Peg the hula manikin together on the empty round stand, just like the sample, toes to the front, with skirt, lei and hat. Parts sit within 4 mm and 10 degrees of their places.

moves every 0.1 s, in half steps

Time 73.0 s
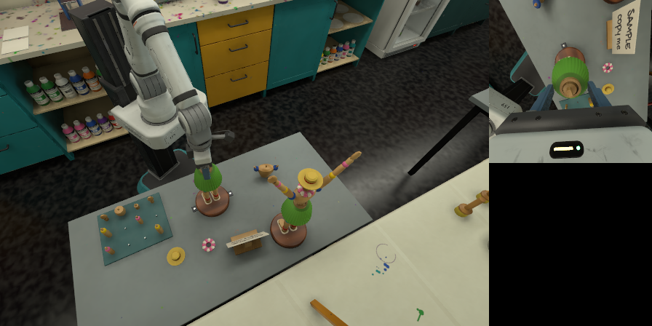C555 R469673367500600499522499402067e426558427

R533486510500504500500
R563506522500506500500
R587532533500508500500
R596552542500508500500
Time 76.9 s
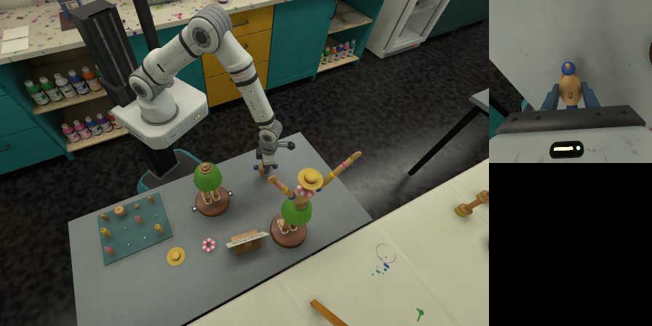C555 R524720400500600499510499401042e476586423

R463428486501488502500
R446416479501484502500
R434412478500484500500
R430412479500484500500
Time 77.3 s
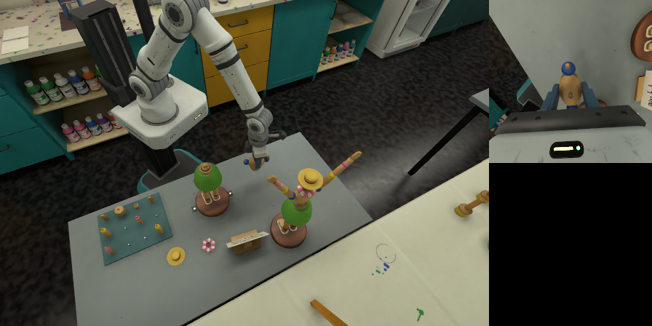C555 R512702396501600499522499402042e462574424

R428410480501484502500
R430410479501484502500
R430410479501486502500
R430410479501486502500
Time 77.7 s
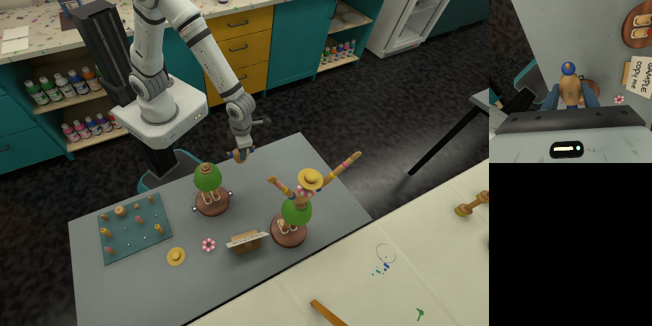C555 R496683391500600500533500405042e443562429

R432410477501486502500
R431412473500486500500
R430414469500488500500
R428420460501490502500
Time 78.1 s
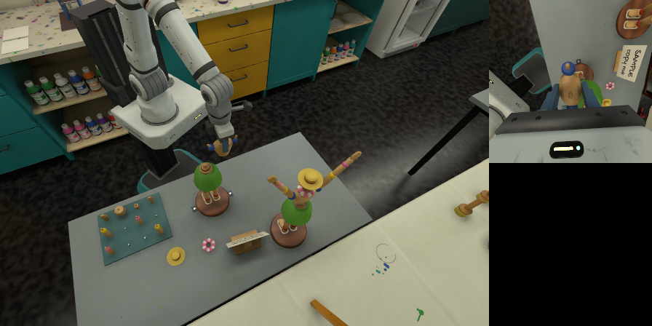C555 R481664385501600500542500409042e425555437

R427428448
R433444443500496503500
R444466448
R463482463
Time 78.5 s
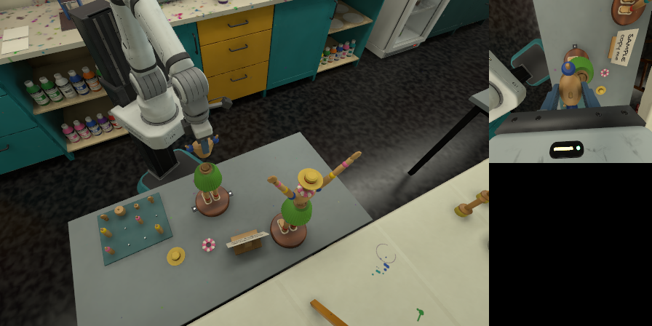C555 R467654374500600500544500410042e417553440

R484494482
hold
hold
R509502488499500498500
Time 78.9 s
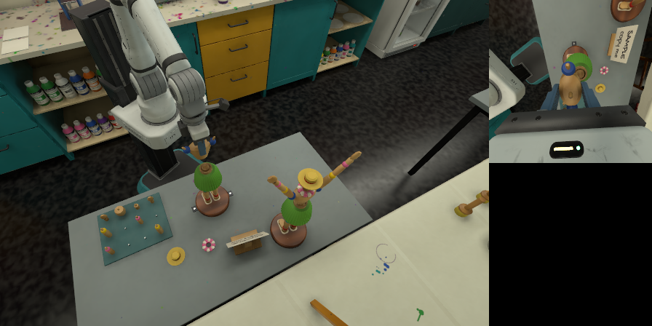C555 R466653373500600500544500410042e417554440

R513504477499498498500
R515506473
R512508476499500498500
R506510485
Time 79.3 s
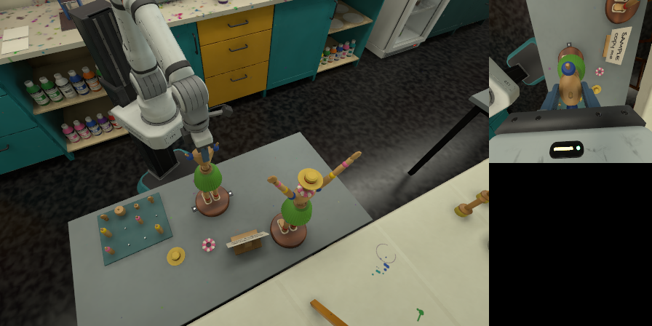C555 R469655368500600499545499411042e420555436

R502510496
R500512500
R500512500
R500514500
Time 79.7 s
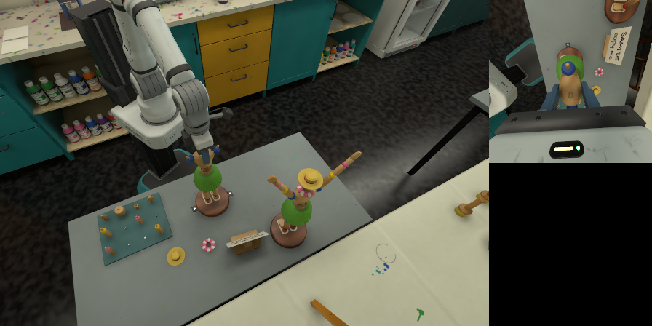C555 R469657367501600499545499411042e421555435

R500518500
R500522500
R500512500
R497506502
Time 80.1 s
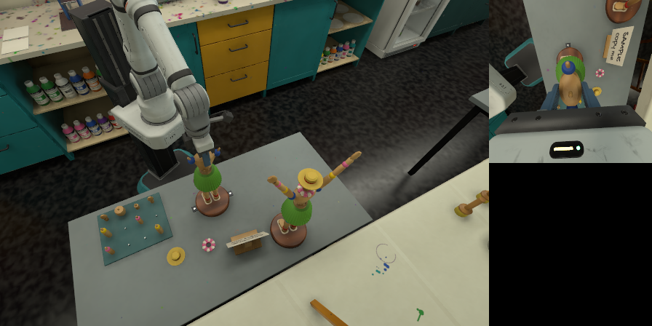C555 R469660367501600499545499411042e422555433

hold
hold
hold
R500500500
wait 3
R500500500500500500513
hold
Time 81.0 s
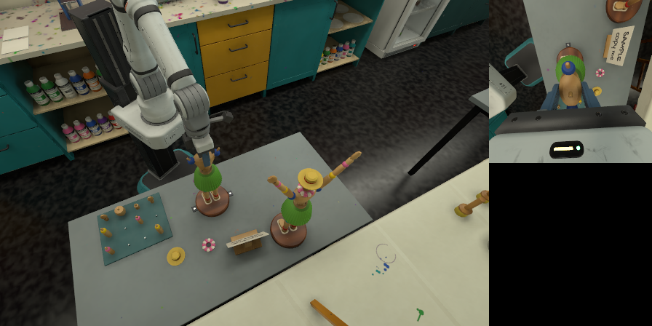C555 R469660367501600499545499411042e422555433

hold
hold
R500498500
R500476500
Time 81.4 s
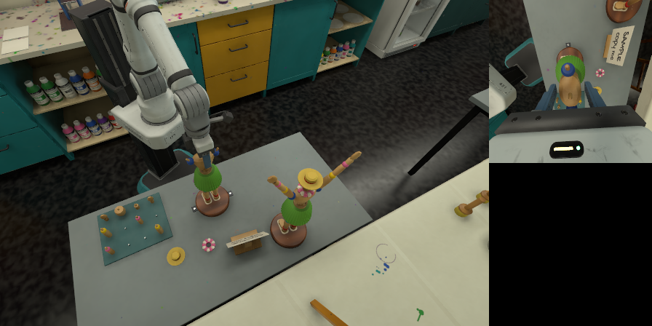C555 R469660367501600499545499411055e422555433

R498448501
R489434499
R474436493
R445460482
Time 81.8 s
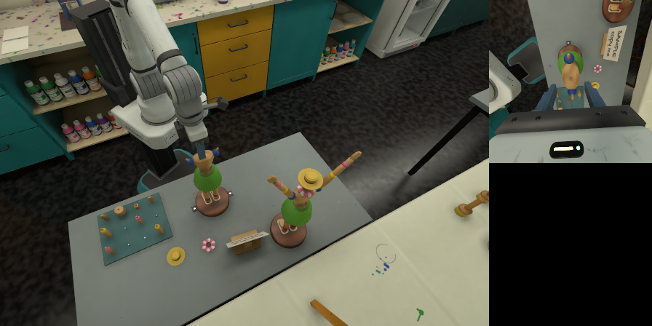C555 R466648367501600499545499411055e418554438

R414490478
R398522476
R396544477
R400562482
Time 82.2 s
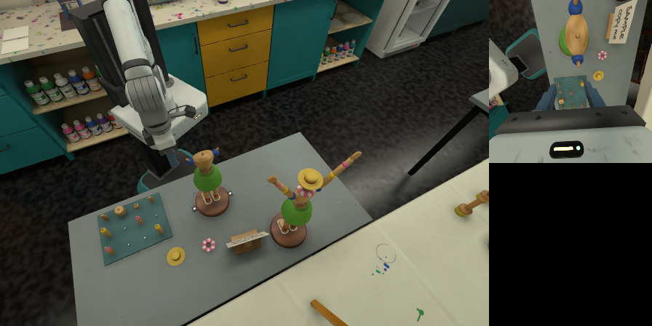C555 R443652361501600499545499411055e413553440

R405574485
R411584491
R417590494
R424594496
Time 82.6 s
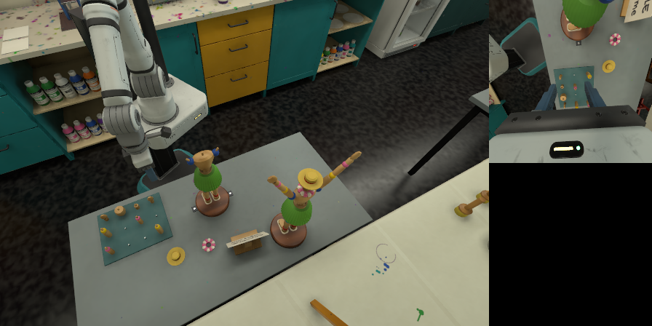C555 R425670359501600499545499411055e411554433

R429598500501500502500
R434602503
R438604502
R440606504
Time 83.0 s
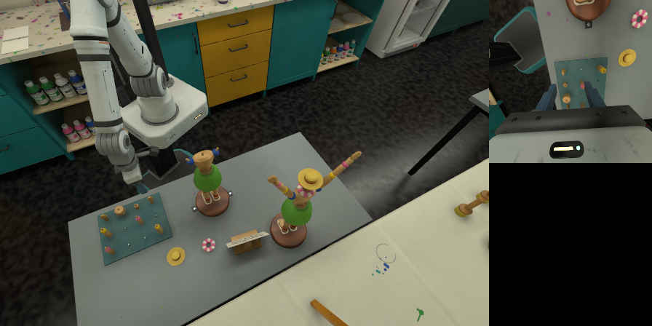C555 R410692359501600500545500411055e409559417

R440606501
R439604500
R439602497
R445588497
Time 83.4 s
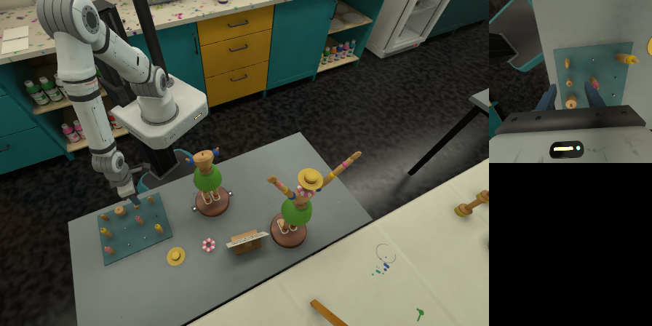C555 R397715359501600501545500411055e402569398

R455568494
R472540497
R489516499
hold
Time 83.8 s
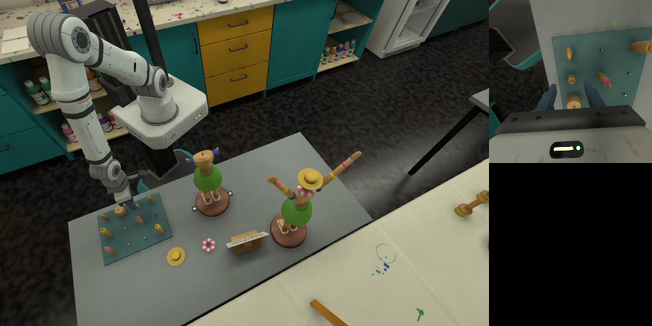C555 R392722358501600500545500411055e397576389

hold
R503524498498500501482
R505548496
R505552496
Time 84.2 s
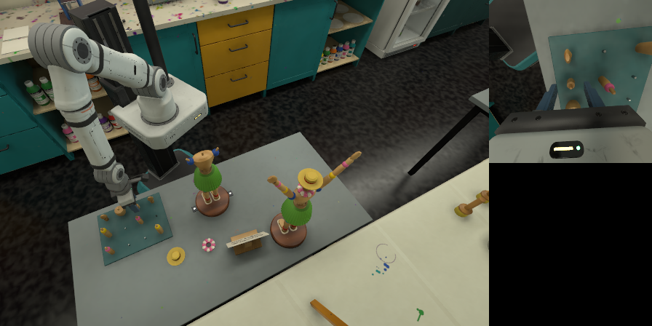C555 R393729358500600500545500411048e397580385

R502540499
R501522502
R500508500
hold
hold
